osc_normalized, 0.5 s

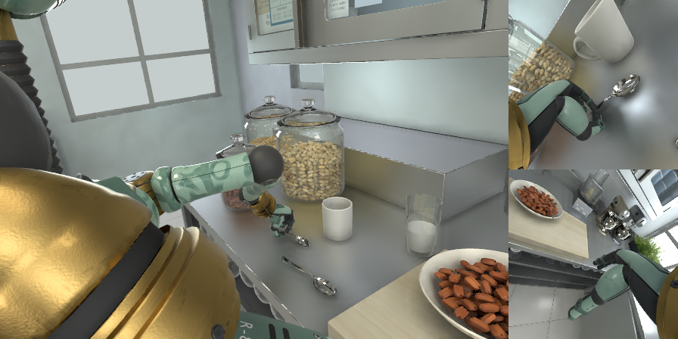R 347 -255 312, 0 0 -100, 100 0 0, 81, tips 13 -10 103, 18 89 104, 3 90 105. L 320 465 7, 3 6 -100, -64 -77 -7, 1, tips 15 -27 90, 16 -45 92, 5 -37 60. Camera 341 -340 504, -10 93 -34, 99 7 -11

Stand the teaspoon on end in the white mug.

[-0.002, -0.007, -0.001, 0.000, 0.000, 0.000, -1.00, 0.000, 0.000, 0.000, 0.000, 0.000, 0.000, 0.000, 0.000, 0.000, 0.106, -0.091, 0.285, 0.142, 0.186, 0.000, 0.99, 0.000, -0.012, 0.002, 0.002, 0.012, -0.005, 0.000, 0.000, 0.000]
